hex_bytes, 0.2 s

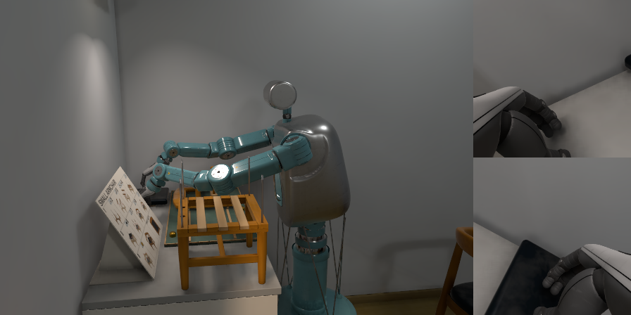R -417 557 1790, 1 100 -7, -99 2 15, 28, tips 15 25 124, 23 68 125, 7 69 125. L -419 598 1571, -5 98 21, 94 -2 34, 28, tips 15 -25 124, 24 -69 125, 6 -69 125. Base. Camera 1387, 0 22 98, 100 1 0

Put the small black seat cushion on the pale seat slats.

6B57BB7E881D68A8C6B4C800800800800800800800800800800800800800800800B44800800800800800800800800800800800800
